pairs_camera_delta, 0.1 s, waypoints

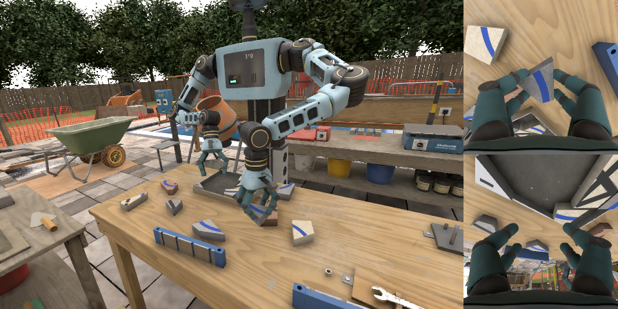R -71 70 841, 9 99 -9, 100 -9 -2, 66, tips 19 -41 131, 19 41 131, -19 41 131, -19 -41 131. L 75 160 605, 7 94 32, -92 18 -33, 32, tips 19 23 129, 19 -26 130, -19 -24 130, -19 27 130. Base. Camera 458, -7 -94 -33

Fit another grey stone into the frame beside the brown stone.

R: position x=-74 y=+14 z=-22 rotation rx=-3.6 ry=-14.6 rz=+6.7 grip=+2 thumb thumb_x=+0 thumb_y=+0 thumb_z=+0 ring ring_x=+0 ring_y=-1 ring_z=+0 | L: position x=-9 y=-18 z=+54 rotation rx=+2.2 ry=+20.8 rz=+7.0 grip=-14 thumb thumb_x=+0 thumb_y=-24 thumb_z=-11 index index_x=+0 index_y=+42 index_z=-23 middle middle_x=+0 middle_y=+40 middle_z=-24 ring ring_x=+0 ring_y=-45 ring_z=-25 | base forward=+0 left=+0 turn_left=+0.0
